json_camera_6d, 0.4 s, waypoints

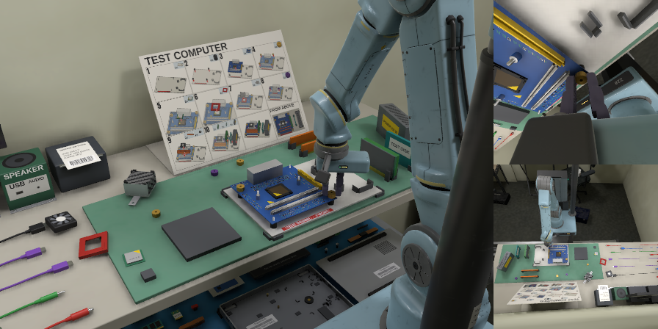R 174 53 1040, 2 86 50, 100 3 -9, 16. Base. Camera 625, -2 -86 -50
{"arm": {"position": [0.174, 0.053, 1.040], "rotation": [0.097, -0.503, 0.859, 0.995, 0.033, -0.093], "gripper": 0.016}, "base": [0.000, 0.000, 0.000]}

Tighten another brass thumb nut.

{"arm": {"position": [0.177, 0.050, 1.045], "rotation": [0.831, -0.292, 0.473, 0.555, 0.407, -0.725], "gripper": 0.009}, "base": [0.000, 0.000, 0.000]}
